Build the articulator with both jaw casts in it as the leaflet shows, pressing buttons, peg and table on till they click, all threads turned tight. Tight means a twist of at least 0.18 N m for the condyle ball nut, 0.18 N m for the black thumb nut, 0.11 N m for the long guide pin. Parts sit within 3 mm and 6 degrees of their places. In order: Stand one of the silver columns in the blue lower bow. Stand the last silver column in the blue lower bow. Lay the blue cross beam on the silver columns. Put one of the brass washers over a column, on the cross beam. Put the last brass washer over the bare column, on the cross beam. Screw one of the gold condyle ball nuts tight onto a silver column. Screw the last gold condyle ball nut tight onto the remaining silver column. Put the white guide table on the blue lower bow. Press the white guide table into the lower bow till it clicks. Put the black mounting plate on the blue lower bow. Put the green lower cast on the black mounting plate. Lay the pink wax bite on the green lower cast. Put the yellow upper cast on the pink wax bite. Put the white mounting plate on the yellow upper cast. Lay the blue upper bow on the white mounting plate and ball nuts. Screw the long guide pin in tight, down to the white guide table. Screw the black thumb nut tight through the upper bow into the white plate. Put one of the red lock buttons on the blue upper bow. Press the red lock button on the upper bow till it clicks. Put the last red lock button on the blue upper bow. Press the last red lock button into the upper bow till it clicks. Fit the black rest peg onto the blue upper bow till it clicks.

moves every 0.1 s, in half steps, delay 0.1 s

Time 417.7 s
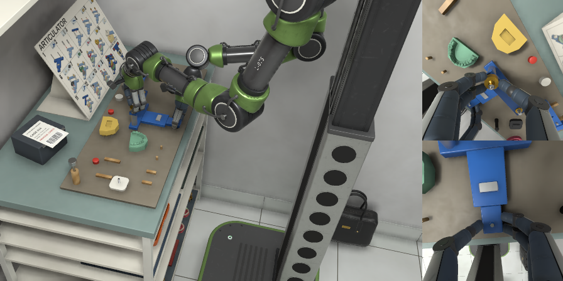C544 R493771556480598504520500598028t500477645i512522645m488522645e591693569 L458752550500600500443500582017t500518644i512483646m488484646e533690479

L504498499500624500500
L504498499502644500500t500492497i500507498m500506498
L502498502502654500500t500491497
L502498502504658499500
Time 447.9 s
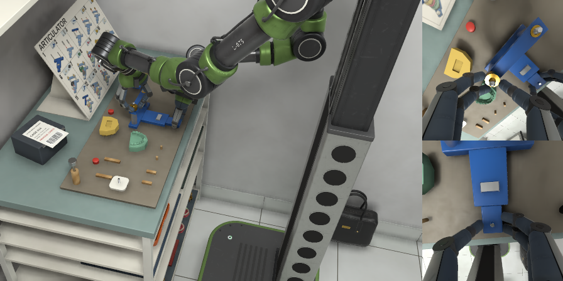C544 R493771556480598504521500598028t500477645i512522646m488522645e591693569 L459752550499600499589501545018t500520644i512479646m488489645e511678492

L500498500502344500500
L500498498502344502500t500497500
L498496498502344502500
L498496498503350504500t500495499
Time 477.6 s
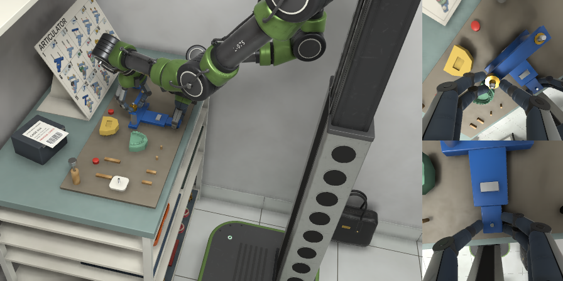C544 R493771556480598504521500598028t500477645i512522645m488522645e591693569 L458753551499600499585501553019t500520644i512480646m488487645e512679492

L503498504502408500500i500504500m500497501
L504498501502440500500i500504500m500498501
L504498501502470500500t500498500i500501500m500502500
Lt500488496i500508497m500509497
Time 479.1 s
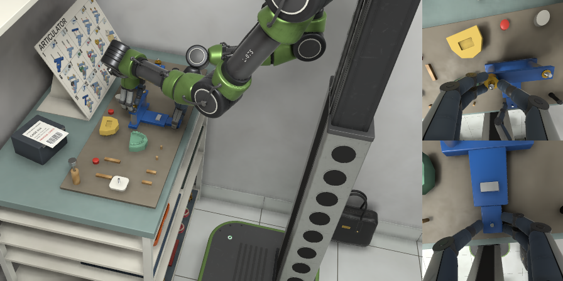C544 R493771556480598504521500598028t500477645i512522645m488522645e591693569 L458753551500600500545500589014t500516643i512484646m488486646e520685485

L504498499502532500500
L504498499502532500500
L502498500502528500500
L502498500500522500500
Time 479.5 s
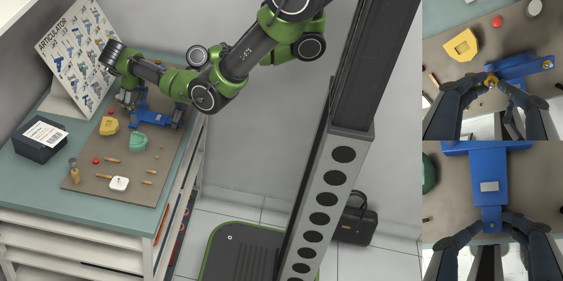C544 R493771556480598504521500598028t500477645i512522645m488522645e591693569 L459753551500600500559500580013t500516643i512483646m488487645e518683487

L500498502500516500500i500522491m500514494
L500498502500512500500
L500498502500510500500
L500498502500512502500
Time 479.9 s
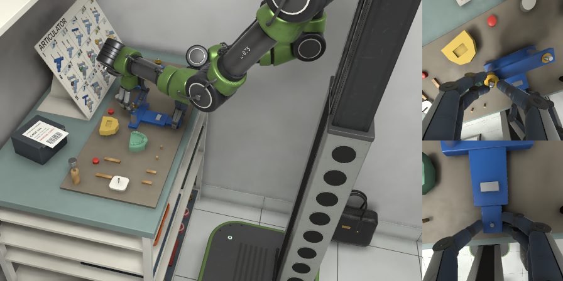C544 R493771556480598504521500598028t500477645i512522645m488522645e591693569 L459753551500600500566500575012t500515643i512482646m488489645e516682488

L500498502500518502500i500523490
L500498502500524502500
L500498502500528500500
L501498504500530500500
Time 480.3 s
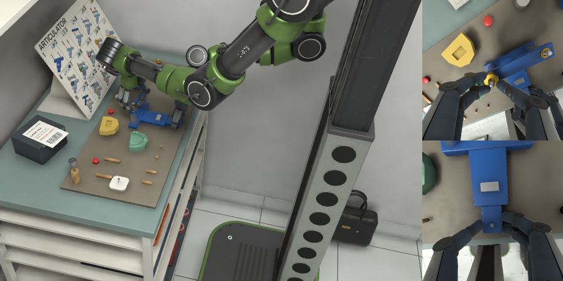C544 R493771556480598504521500598028t500477645i512522645m488522645e591693569 L459753551500600500573500568011t500515642i512482646m488490645e516682489

L500498502500532500500t500482492i500525489m500510495
L500500502500534500500i500526488m500506498
L502504500500534500500t500485494i500523491m500508497
L502504500500534502500
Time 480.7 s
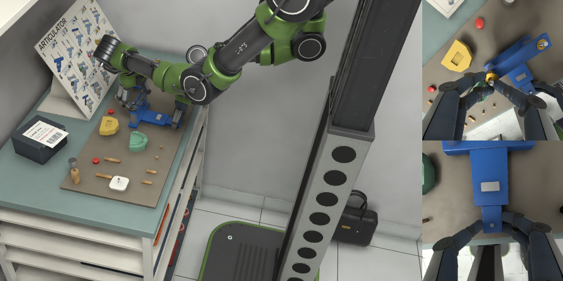C544 R493771556480598504521500598028t500477645i512522645m488521645e591693569 L459752551501600501585499553004t500510640i512481647m488497642e512679491

L502504500500532502500i500524490
L502504498498532502500
L502504498498532502500
L502506498498534500500t500486494i500524491m500505497
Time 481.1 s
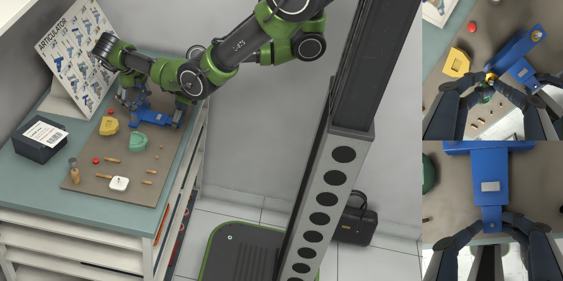C544 R493771556480598504521500598028t500477645i512522645m488521645e591693569 L459752551500600501592499540003t500510641i512480647m488499642e511678493

L502506498498528500500t500487495i500523491m500504498
L502506498498522500500t500488495m500503498
L502506498498516502500t500488496i500522492m500501500
L503506495500512502500t500489496i500521492m500499500
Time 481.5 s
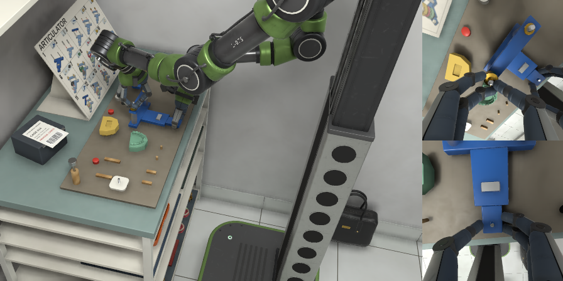C544 R493771556480598504522500598028t500477645i512522645m488521645e591693569 L459752551501600500596499527002t500510641i512481648m488501641e509675495

L503506495500512502500t500490496i500520493m500499501
L503506495500512500500t500491497i500519493m500498501
L503508495498518500500t500493498i500518494m500497502
L503508495498522500500t500494499i500516495m500495503
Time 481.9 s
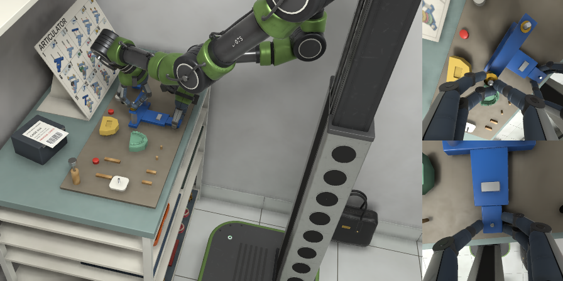C544 R493771556480598504521500598028t500477645i512522645m488521645e591693569 L459751551500600501598500520001t500510642i512481648m488501641e508675496

L503508495498520500500t500496499i500515495m500494503
Lt500498500i500513496m500493504
Lt500499500i500512497m500491504
Lt500501500i500510497m500490504
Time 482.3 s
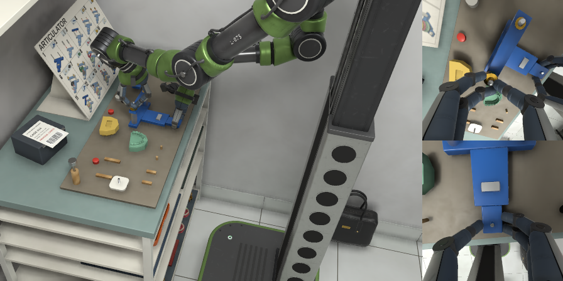C544 R493771556480598504521500598028t500477645i512522645m488521645e591693569 L459751551500600500599500511002t500510642i512481648m488500641e507673498

Lt500502501i500509498m500489505
Lt500503502i500508498
L502498498500500500500i500509497m500492504
hold
L502500500t500502501
Lt500500501i500508498
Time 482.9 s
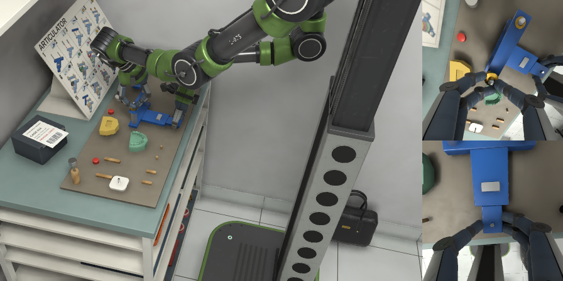C544 R493771556480598504521500598028t500477645i512522645m488522645e591693569 L459751551500600500599500510004t500512643i512483647m488498642e507673498

Lt500499500
Li500505499m500494502
L502498498i500506499m500497502
hold
hold
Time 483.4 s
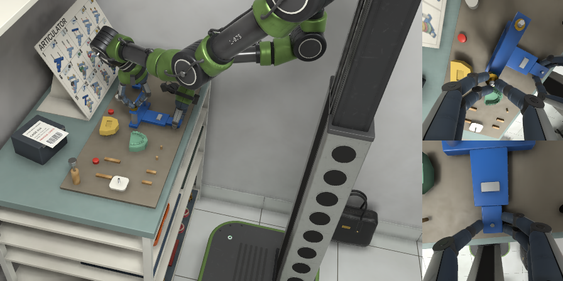C544 R493771556480598504521500598028t500477644i512522645m488522645e591693569 L459750551500600500599500510004t500512644i512486647m488494644e507673498

hold
L502498498
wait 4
Lt500500499i500503499m500497501
Lt500504500i500499499m500493501
Lt500508501i500494500m500487502
Lt500509502i500492500m500487502
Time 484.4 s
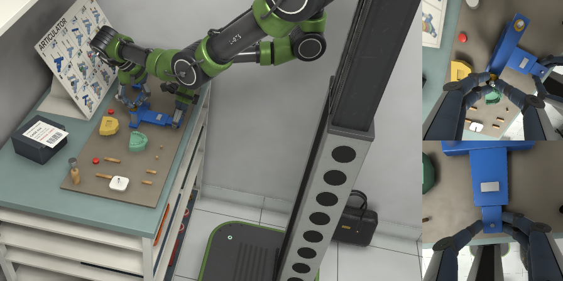C544 R493771556480598504521500598028t500477645i512522645m488522645e591693569 L458750551500600500599500510006t500513644i512487647m488493645e507673498

Lm500487502
Lm500490502
Lm500497500
hold
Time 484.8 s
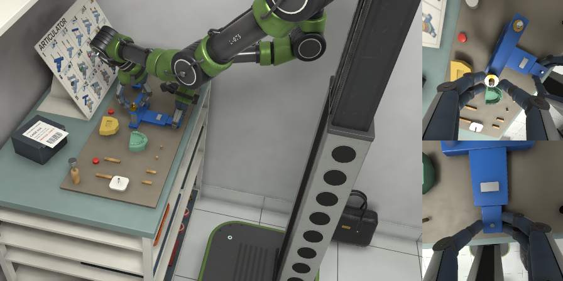C544 R493771556480598504521500598028t500477645i512522645m488522645e591693569 L458750551500600500599500510025t500521646i512480647m488479647e507673498

L504504497500480500500i500501500m500502500
L503512495500444500500
L503514495500410500500
L501510496500388500500
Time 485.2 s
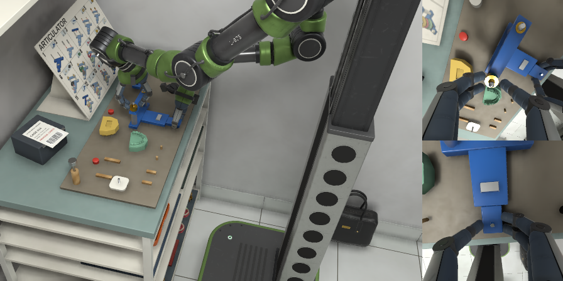C544 R493771556480598504521500598028t500477645i512522645m488522645e591693569 L458751551500600500598500520025t500522646i512480647m488479647e508674496

L502504498500380500500
L500500500502376500500
L500498500502394500500t500495500i500505500m500505500
L500498500502426500500
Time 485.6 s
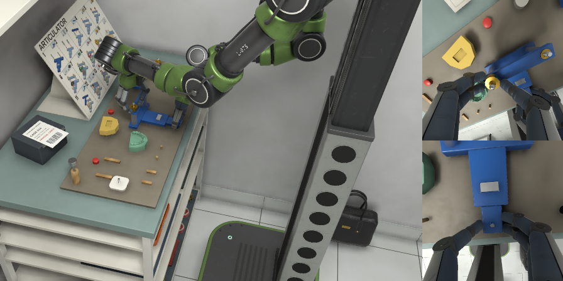C544 R493771556480598504521500598028t500477645i512522645m488522645e591693569 L458753551500600499568501573024t500522646i512480647m488480647e515682489

L502498500502460500500t500495500i500505500m500505500
Lt500494497i500504498m500505498
Lt500485493i500510496m500513495
L502498500500498502500t500477488i500516492m500519491
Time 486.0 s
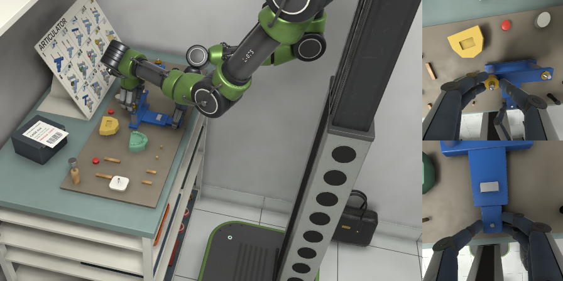C544 R493771556480598504521500598028t500477645i512522645m488522645e591693569 L458752551500600500541500591018t500518646i512485647m488482647e520685485

Li500516493m500519492
Lt500477489i500517493m500521491
L502496498i500517493
hold
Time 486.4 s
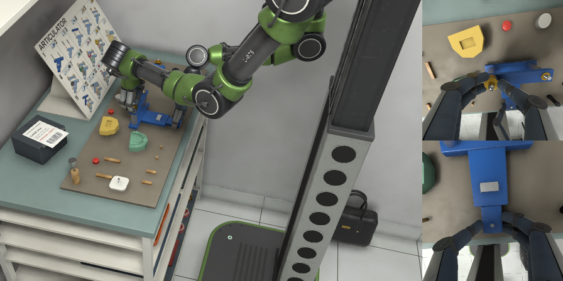C544 R493771556480598504521500598028t500477645i512522645m488522645e591693569 L458753551500600500540500592014t500516644i512486645m488483646e521685485

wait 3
L502494498
hold
hold
L502494498500510500500
L502496498500520500500
L502496498500528500500
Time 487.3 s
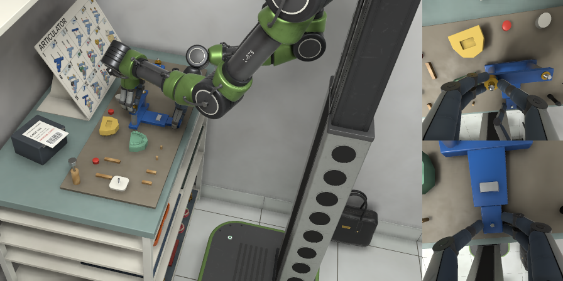C544 R493771556480598504521500598028t500477645i512522645m488522645e591693569 L458753551500600500542500591014t500516644i512486646m488483646e521685485

L502496498502530500500
L504496497502532500500
L504494499500532500500
L504496499500534500500i500512495m500522490
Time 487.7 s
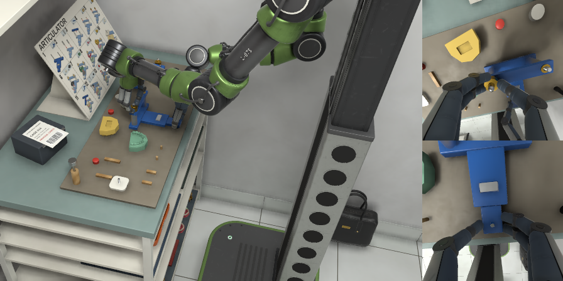C544 R493771556480598504520500598028t500477645i512522645m488522645e591693569 L458753551500600500556500583012t500516644i512490645m488483646e518684486

L504496499500534500500
L504496497500532500500
L504496497500532500500
L504496497500526498500i500509496m500524489
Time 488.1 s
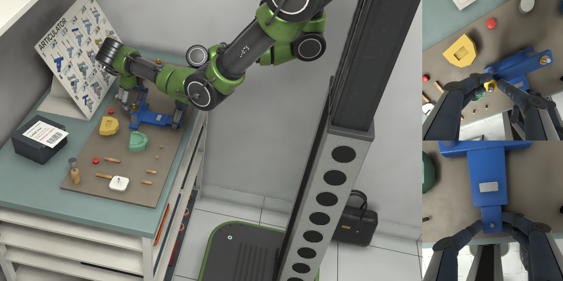C544 R493771556480598504520500598028t500477645i512522645m488522645e591693569 L458753551499600500569500572012t500516644i512491644m488483646e516682488

L504496497500520498500
L504496497500516500500
L503496495500514500500
R502498498 L502498498500498500500
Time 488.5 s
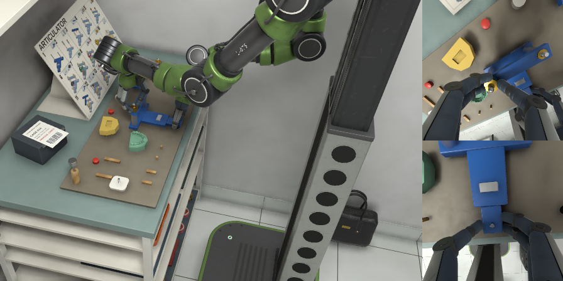C544 R493771556480598504520500598028t500477645i512522645m488522645e591693569 L458753551500600500577500564011t500516644i512491644m488482646e514680490

hold
Li500508497
hold
hold
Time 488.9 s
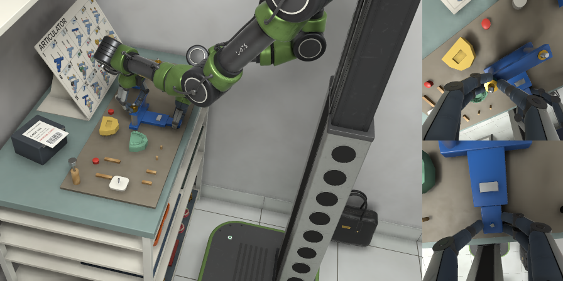C544 R493771556480598504520500598028t500477645i512522645m488522645e591693569 L458753551500600500575500566011t500516644i512492644m488482646e514680490

Rt500515495i500488496m500488496 Lt500486494i500504498m500516494
Rt500503500i500498500m500498500 Lt500498499i500501499m500503499
Rt500499500i500501500m500501500 Lt500501500i500499500m500499500
Rt500498500i500502500m500502500 Lt500502500i500498500m500498500
R502500500t500497500i500503500m500503500 Lt500503500i500496500m500497500
Rt500494500i500506500m500506500 Lt500503500i500496500m500497500
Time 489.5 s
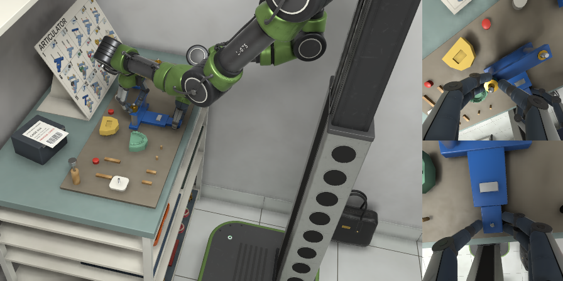C544 R493771556480598504521500598032t500475645i512524646m488524646e591693569 L458753551500600500575500566016t500518644i512490644m488480647e514680490

Rt500492500i500508500m500508500 Lt500503500i500496500m500497500
Lt500501500i500498500m500499500
Ri500504501m500506501 Li500495501
Rm500505501 Lt500501501i500494502
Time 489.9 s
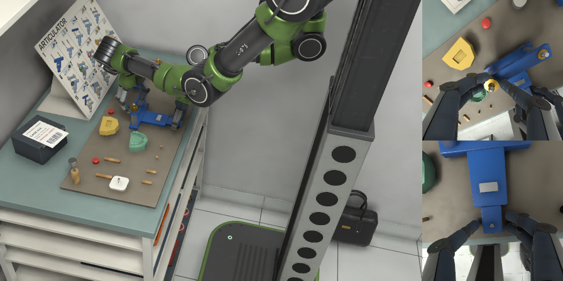C544 R493771556480598504521500598046t500467645i512531646m488530646e591693569 L458752551500600500575500566022t500521644i512486644m488477647e514680490

Rm500505501 Lt500502501i500493502
hold
R502494500
R502478500m500504501 Lt500501500i500498500
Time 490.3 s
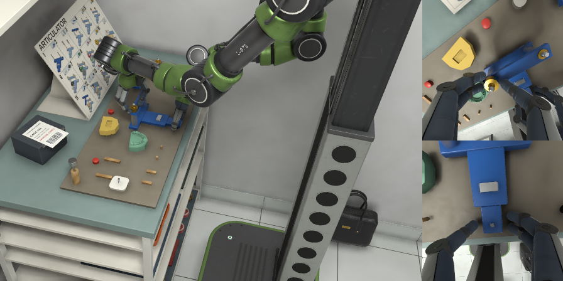C544 R493771556480598504521500598049t500466645i512533647m488533646e591693569 L458753551500600500575500566027t500523645i512480646m488477647e514680490

R500464502t500504501i500495500m500494501
R498456511498506500500m500489500
R492456532498514498500t500505501i500495500m500489500 L502492500
R483460567495526497500t500505500i500495500 L502476500
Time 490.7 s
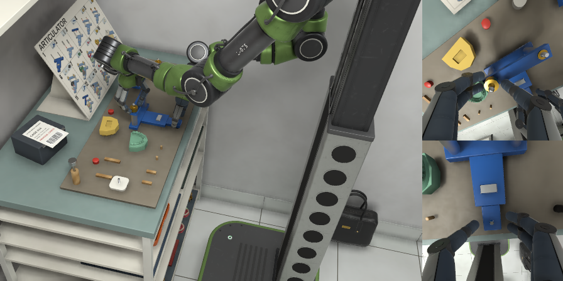C544 R493767556480598504521501598044t500469646i512530647m488530647e592693569 L458753551500600500575500566029t500523645i512478646m488477647e514680490

R474464601493540495500t500502499i500499499m500498499 L504458499500498500500t500507500i500493500m500494500
R467470634489554494500t500510497i500492498m500492498 L508442498500494502500t500511500i500489500m500490500
R462476653488564492500t500503499i500498499m500498499 L520438500501488504500
R461482663488572490500t500511497i500492498m500491498 L544450503502478508500
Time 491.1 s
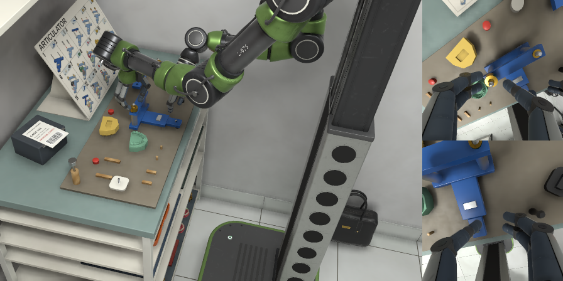C544 R490761570483598503539504592033t500474645i512525646m488523646e590693567 L458747551500600500575500566039t500529645i512473646m488473647e515681489

R459486666490576490500t500498501i500501501m500503501 L575474507504466509500
R459488668490580490500 L606506511507452515500
R459492668492580489500t500495502 L629534510510440518500
R459494668492580489500i500501501 L637558510512434520500
